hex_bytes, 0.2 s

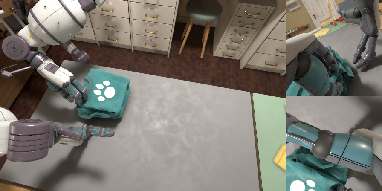R -209 602 263, 19 41 89, -9 91 -40, 109, tips 154 1 39, 30 130 154, 6 130 155. L -268 615 336, 28 92 -27, -89 35 29, 30, tips 22 -33 153, 30 -83 155, 6 -83 154. Base. Camera 694, 0 87 50, 100 0 0

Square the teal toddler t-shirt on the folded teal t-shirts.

8008008008008008001528008008008008008008008008007FC7F7808800800800D1B7FF7CC80080084A7FE80184A7FE800800800
